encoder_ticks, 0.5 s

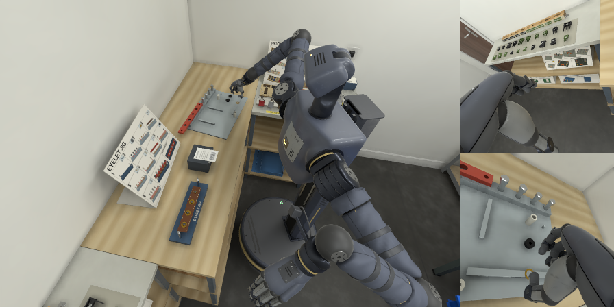R joints 50 127 -100 110 41 -20 84, 194 -679 93, 0 1 -100, 60 -80 0, 18, tips 17 23 107, 17 70 108, 7 43 74, -10 41 66, -21 39 59. L joints 127 111 -91 136 -98 94 -144, 327 442 316, 0 0 -100, -97 -26 0, 96, tips 15 12 123, 21 -106 124, 4 -106 125, -13 -107 122, -28 -104 102. Torso joints 698. Base. Camera 475 560 990, -13 -64 -76, -98 17 2
2617,3487,915,3303,2518,1822,3001,18,17,23,107,17,70,108,7,43,74,-10,41,66,-21,39,59,3494,3313,1018,3592,933,3121,411,96,15,12,123,21,-106,124,4,-106,125,-13,-107,122,-28,-104,102,698,0,0,2048

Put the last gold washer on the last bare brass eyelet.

2672,3456,829,3224,2477,1869,3008,19,17,24,107,17,70,108,7,43,73,-10,41,65,-21,39,59,3494,3313,1017,3591,932,3120,410,96,15,12,123,21,-106,124,4,-106,125,-13,-107,122,-28,-104,102,698,0,0,2048
